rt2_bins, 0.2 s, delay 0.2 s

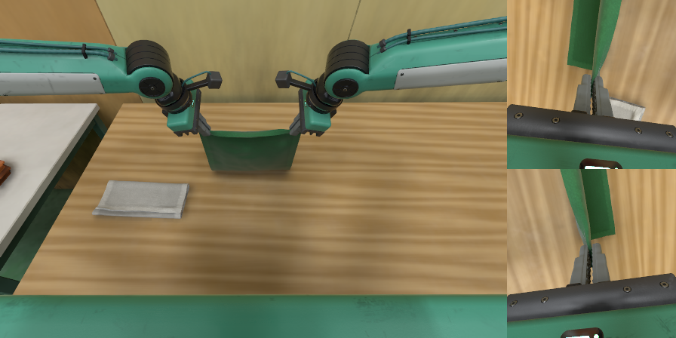R 560 -106 1048, 31 26 -92, 95 -2 32, 4. L 560 123 1046, 30 -26 -92, -95 0 -31, 4. Base. Head 0 52. Camera 130 0 1435, 61 0 -79, 0 -100 0

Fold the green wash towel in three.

0 108 129 110 128 128 128 248 108 128 110 128 128 128 255 128 128 128 128 128
